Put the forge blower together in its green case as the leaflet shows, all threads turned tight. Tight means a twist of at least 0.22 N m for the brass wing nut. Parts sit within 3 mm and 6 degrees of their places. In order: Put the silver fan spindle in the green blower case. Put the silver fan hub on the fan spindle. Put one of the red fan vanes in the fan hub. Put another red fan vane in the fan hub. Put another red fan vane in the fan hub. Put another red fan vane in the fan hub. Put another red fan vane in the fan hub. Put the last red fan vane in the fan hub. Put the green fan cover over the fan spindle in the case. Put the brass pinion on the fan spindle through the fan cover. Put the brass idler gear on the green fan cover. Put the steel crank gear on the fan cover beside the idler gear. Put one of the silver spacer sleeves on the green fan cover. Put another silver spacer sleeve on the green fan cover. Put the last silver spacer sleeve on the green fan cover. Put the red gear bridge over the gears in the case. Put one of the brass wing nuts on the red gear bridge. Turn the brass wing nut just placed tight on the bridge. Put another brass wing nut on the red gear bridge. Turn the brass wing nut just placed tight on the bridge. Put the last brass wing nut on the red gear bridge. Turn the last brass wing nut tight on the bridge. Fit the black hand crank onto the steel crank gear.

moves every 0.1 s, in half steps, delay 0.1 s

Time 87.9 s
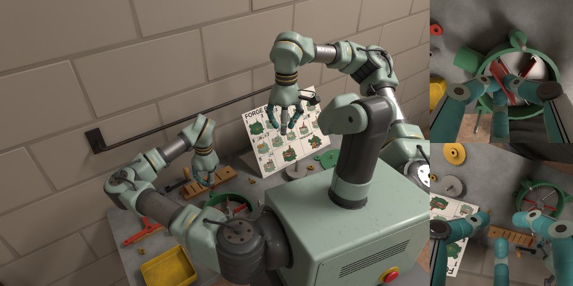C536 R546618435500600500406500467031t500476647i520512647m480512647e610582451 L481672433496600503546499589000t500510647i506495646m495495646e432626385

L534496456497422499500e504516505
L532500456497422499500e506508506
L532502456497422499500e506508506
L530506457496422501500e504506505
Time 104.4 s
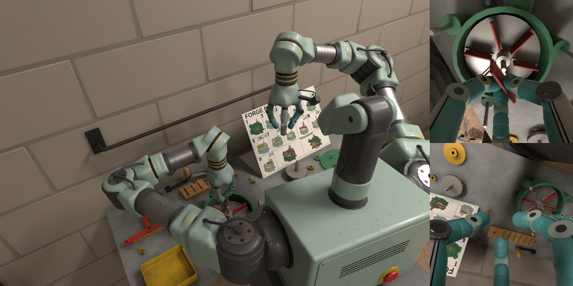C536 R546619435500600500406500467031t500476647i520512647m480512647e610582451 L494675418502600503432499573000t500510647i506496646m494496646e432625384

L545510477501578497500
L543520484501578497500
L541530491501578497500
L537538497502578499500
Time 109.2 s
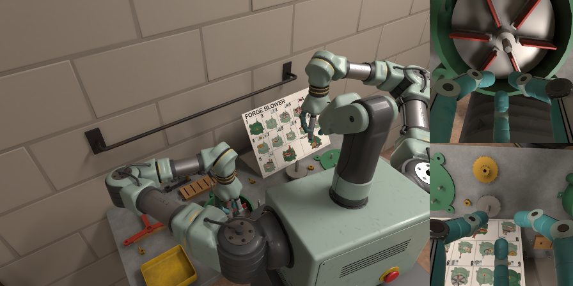C536 R577641456500600500400500497035t500474647i522513647m478513647e645600450 L499685412506600500533498594019t500518646i515491647m485491646e431624383

R602578564502536499500 L386432464498454507500
R602578564502536499500 L386434464497454505500
R602578564501536497500 L389436466497456505500
R602578564502536499500 L398444469497462505500
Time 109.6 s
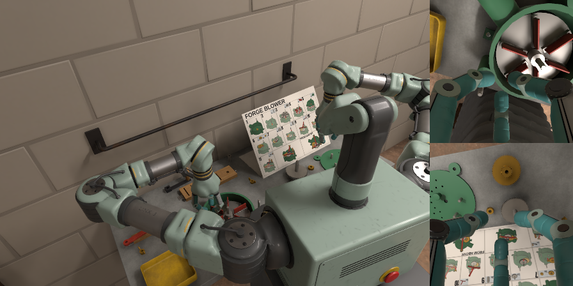C536 R593654466499600500401499516035t500474647i522513647m478513647e659609444 L481674407503600501509499600019t500517646i515491647m485491646e422617366

R600578565502536499500 L411456471499470504500
R602580564500536500500 L432472477499480504500
R600580565500534500500 L450486482499486503500
R599584563500534500500 L472496490499492503500
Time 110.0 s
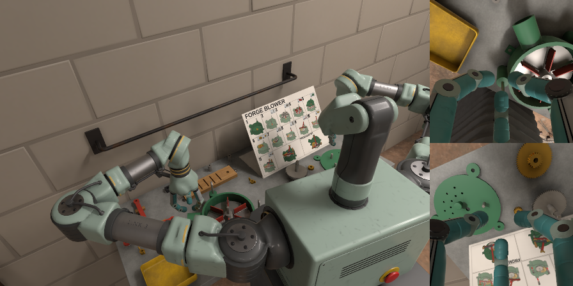C536 R609667476500600500406500535035t500474647i522513647m478513647e668617438 L466667403501600500491500600019t500517646i515491647m485491646e418613351

R597588562502532499500 L486498494
R591594557502530499500
R583598551502528499500
R568598542502524499500
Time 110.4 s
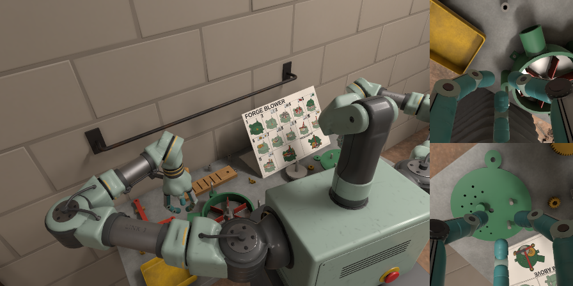C536 R624681486499600500414500551035t500474647i522513647m478513647e672623434 L462666402500600500487500599019t500517646i515491647m485491646e417613348

R549592531502520499500
R531578518502514499500
R515562508
R507538502
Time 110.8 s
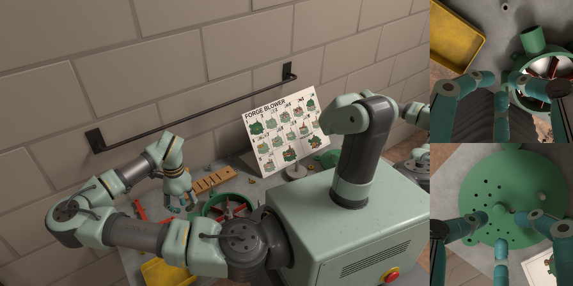C536 R633696492499600500421500561035t500474647i522513647m478513647e673629434 L462666402500600500487500599019t500517646i515491647m485491646e417613348

R502520499
hold
hold
hold
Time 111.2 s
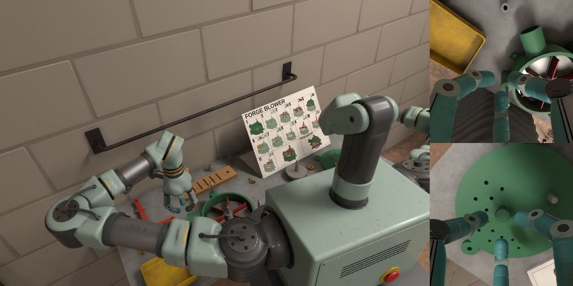C536 R634701493500600500422500562035t500474647i522513647m478513647e672631434 L462666402500600500487500599019t500517646i515491647m485491646e417613348

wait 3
R497496499
hold
hold
R497506497499502498500
R497516497
R497528497
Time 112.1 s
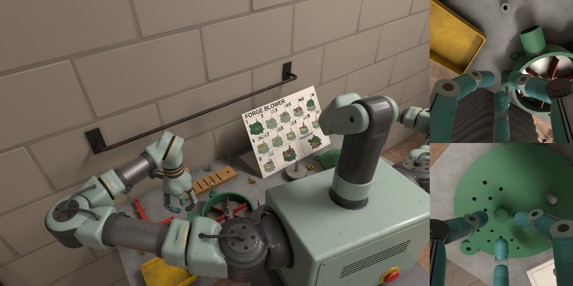C536 R634702493500600500422500562035t500474647i522513647m478513647e672631434 L462666402500600500487500599019t500517646i515491647m485491646e417613348

R497532499
R497532499
R499528498
R499518498
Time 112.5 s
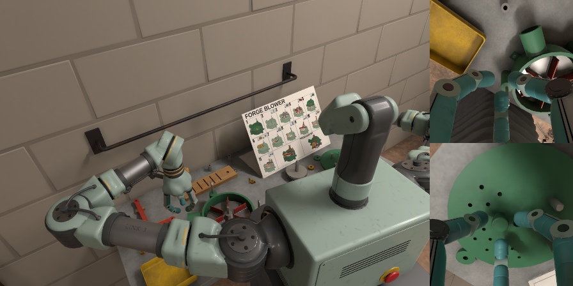C536 R633707493500600500422500563035t500474647i522513647m478513647e671633435 L462666402500600500487500599019t500517646i515491647m485491646e417613348

hold
R499502498
hold
hold
hold
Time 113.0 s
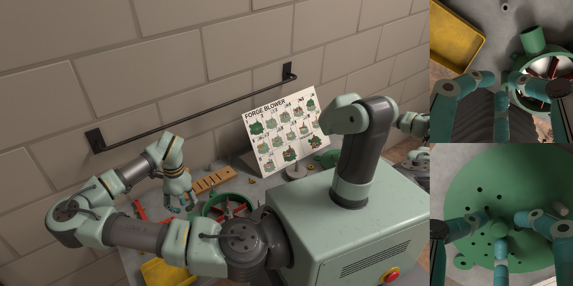C536 R633709493500600500422500563035t500474647i522513647m478513647e671635435 L462666402500600500487500599019t500517646i515491647m485491646e417613348

Rt500505500i495497500m505497500
hold
Rt500505500
Rt500505500i495497500m505497500
Rt500505500i495497500m505497500
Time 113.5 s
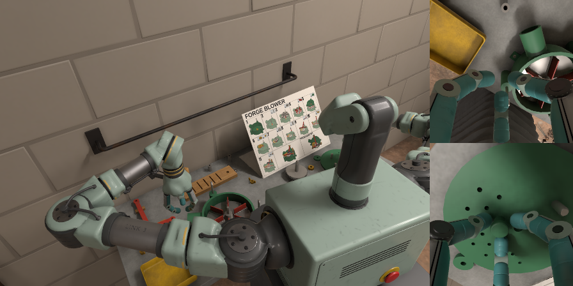C536 R633709493500600500422500563025t500479647i518510647m482510647e671635435 L462666402500600500487500599019t500517646i515491647m485491646e417613348

Rt500500499i495497500m505497500
Rt500499500i497499500m505497500
Rt500503499i498499499m502499499
Rt500512496i488493494m511494494
Rt500519492i480488487m519489487
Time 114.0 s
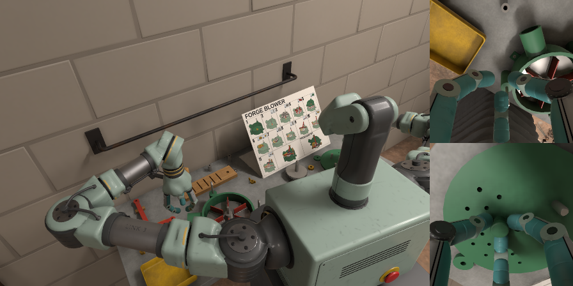C536 R633709493500600500422500563018t500480647i514508647m487507647e671635435 L462666402500600500487500599019t500517646i515491647m485491646e417613348

Rt500517492
hold
R499488498i484489489m514490490
R499482498
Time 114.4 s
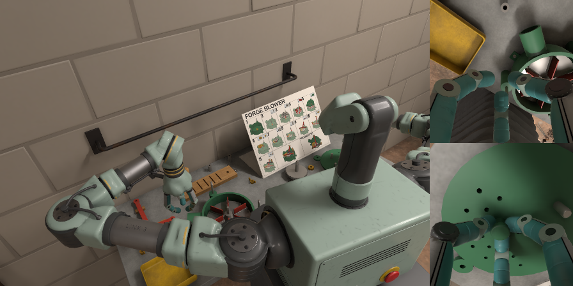C536 R634710493500600500422500563011t500484646i511507646m490506645e671635435 L463666402500600500487500599019t500517646i515491647m485491646e417613348

R499476498
R499472498
R499468498
R499466498i483487488m515489489
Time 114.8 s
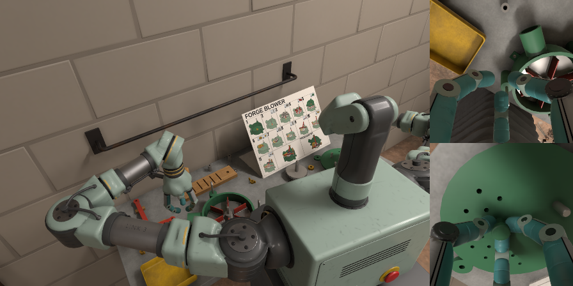C536 R634708493501600500422501563011t500485645i511508646m490507645e671634435 L463666402500600500487500599019t500517646i515491647m485491646e417613348

R499470496t500515492i481485486m518487487
R499472496t500517491i479484483m520486485
R497480497501500502500t500518490i478483482m521485484
hold
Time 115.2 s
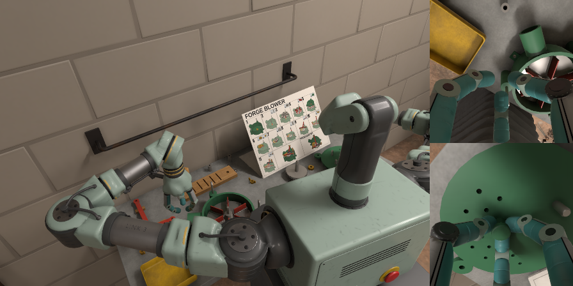C536 R634704493501600500422501563010t500485645i511507646m491507645e671633434 L463666402500600500487500599019t500517646i515491647m485491646e417613348

Rm520485484
R499492498
hold
R494478495
R486452490e499478504
R464426480e499470504
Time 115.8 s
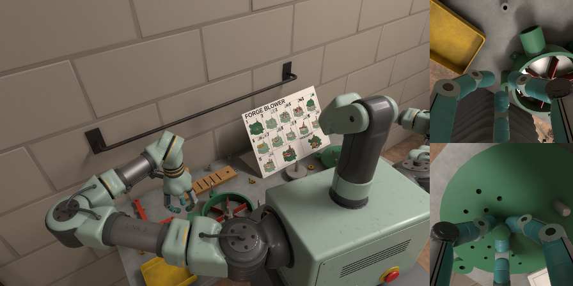C536 R634704493500600500422501563010t500485645i511507646m491506645e671632434 L463666402500600500487500599019t500517646i515491647m485491646e417613348

R434410464e493466511
R402408449e479472521
R375414436e466478532
R360424429501494502500e456478539
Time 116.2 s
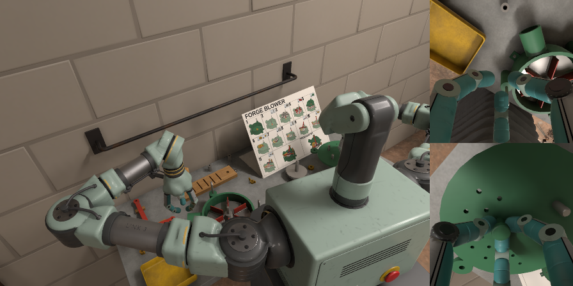C536 R625692489500600500422500563010t500485645i511507646m491506645e671628435 L463666402500600500487500599019t500517646i515491647m485491646e417613348

R355434424501484502500
R355442424501466502500 L499498498
R360450427499446503500i478482481
R367456429497432503500
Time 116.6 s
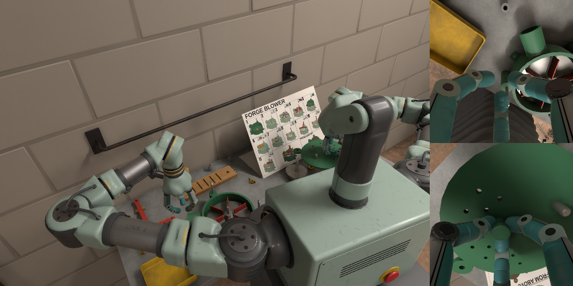C536 R603682478500600500418500557010t500485645i511507646m491506645e664625442 L462666402500600500487500599019t500517646i515491647m485491646e417613348

R377462434497424505500
R384466438497422505500
R389468440497420505500
R392472442497420505500
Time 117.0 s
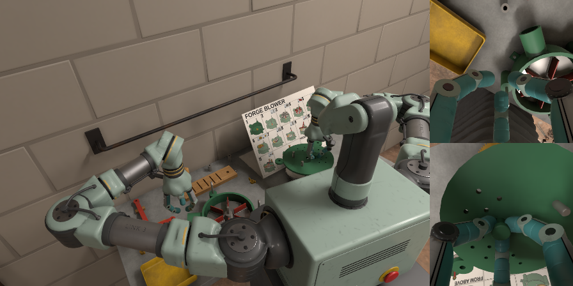C536 R583677468499600499402500522010t500485645i511507646m491506645e651622450 L462666402500600500487500599019t500517646i515491647m485491646e417613348

R394472443498420507500
R394476443498422507500
R392476444498422507500
R390478442498422507500m519484484
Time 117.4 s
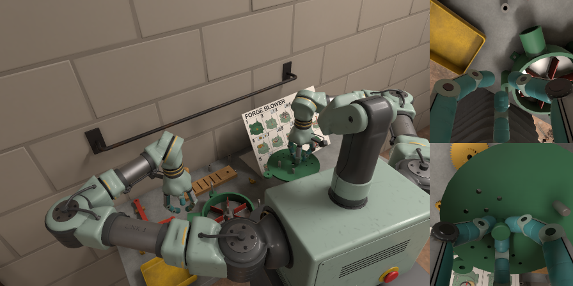C536 R566674459498600497402498479010t500485645i511507646m491506645e637619456 L462666402500600500487500599019t500517646i515491647m485491646e417613348

R384478438498420507500
R375480435498424507500
R364480427500428506500
R355482424500444506500
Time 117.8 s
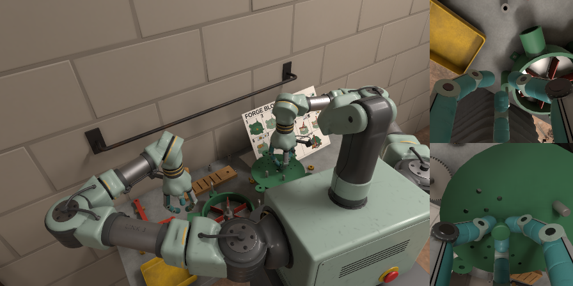C536 R547671450497600495420495440010t500485645i511507646m491506645e619617459 L462666402500600500487500599019t500517646i515491647m485491646e417613348

R350484421499466504500
R349490420
R351494421
R366502427
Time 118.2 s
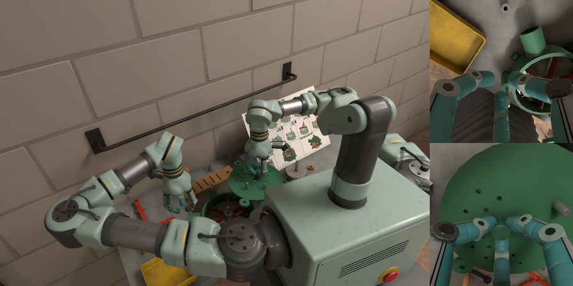C536 R523670439497600494437494423010t500485645i511507646m491506645e594615458 L462666402500600500487500599019t500517646i515491647m485491646e417613348

R383508436
R414518452
R446526469
R472524484
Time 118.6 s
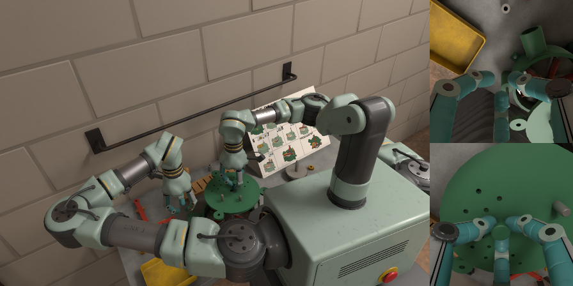C536 R503672429497600494437494422010t500485645i511507646m491506645e573616452 L462666402500600500487500599019t500517646i515491647m485491646e417613348

Ri478481481m519485485
hold
hold
R503494497
